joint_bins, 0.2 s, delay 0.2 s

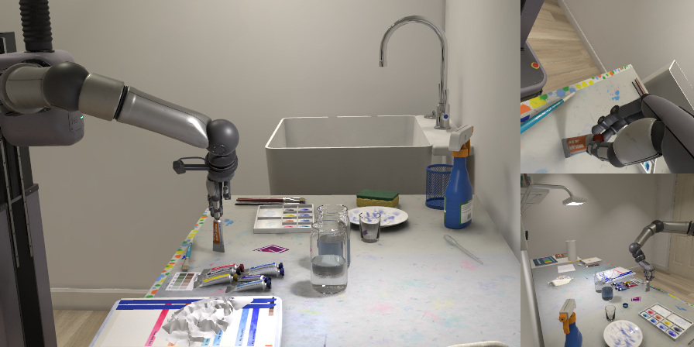R joints 102 50 54 77 145 67 81, 495 -199 850, 0 -1 -100, -23 97 -1, 7, tips 14 27 105, 21 46 105, 6 49 105, -8 36 48. Torso joints 740. Camera 780 -1536 1265, -14 96 -24, 99 13 -4

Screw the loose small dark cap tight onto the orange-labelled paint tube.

125 105 126 112 104 159 65 0 128 128 128 128 128 128 128 128 128 128 128 128 128
